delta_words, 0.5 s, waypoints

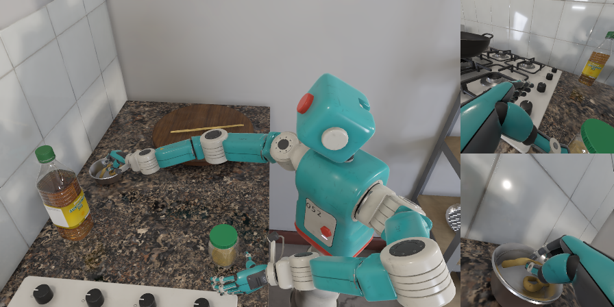R -388 702 823, -68 73 -1, -55 -51 67, 0, tips 9 26 82, 11 37 82, 4 29 45, -6 27 40, -14 26 36. L -6 638 425, -60 44 67, 74 0 67, 63, tips 10 16 77, 14 -78 77, 3 -79 78, -9 -79 75, -18 -76 62. Camera 748, 0 62 78, 100 1 0

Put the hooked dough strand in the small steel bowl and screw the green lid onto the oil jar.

R right 1 down 1 away 1 tipaway 0 open 6t500492501i499507501m500501502r500500502l500500502 L right 0t500500500m500500500r500500500l500499499
